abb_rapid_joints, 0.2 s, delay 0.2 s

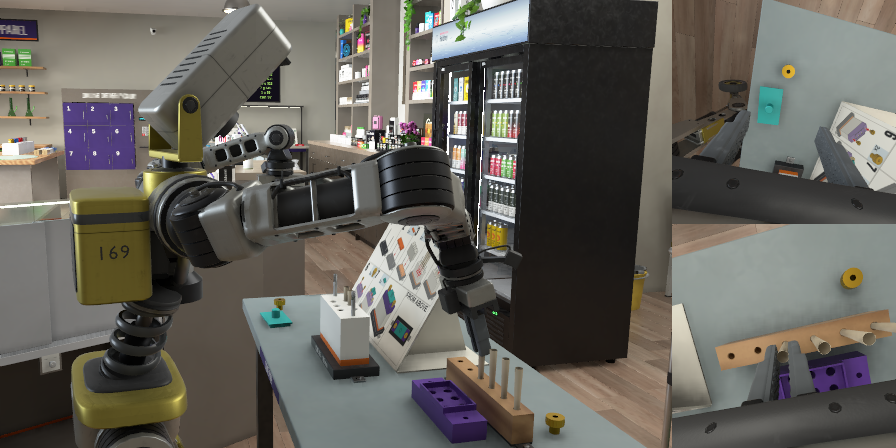R joints 114 49 -125 107 -96 63 -113, 491 -246 107, 29 -5 -96, -16 -99 0, 11. L joints 100 82 -80 114 100 -107 -66, 350 378 223, 0 0 -100, 99 -16 0, 72. Torso joints 424. Base. Camera -147 -1109 479, 39 91 -16, 92 -40 1
T_ROB_R: MoveAbsJ [113.6,48.9,-124.7,106.7,-96.1,63.0,-112.6], vmax, fine, tool0;
T_ROB_R: g_MoveTo 11.3;
T_ROB_L: MoveAbsJ [100.0,81.7,-80.1,113.8,99.6,-107.3,-65.7], vmax, fine, tool0;
T_ROB_L: g_MoveTo 71.8;
Set_torso [423.8];
Set_base [0.0,0.0,0.0];

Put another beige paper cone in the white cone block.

T_ROB_R: MoveAbsJ [116.6,49.4,-122.7,106.7,-92.7,66.6,-114.6], vmax, fine, tool0;
T_ROB_R: g_MoveTo 10.1;
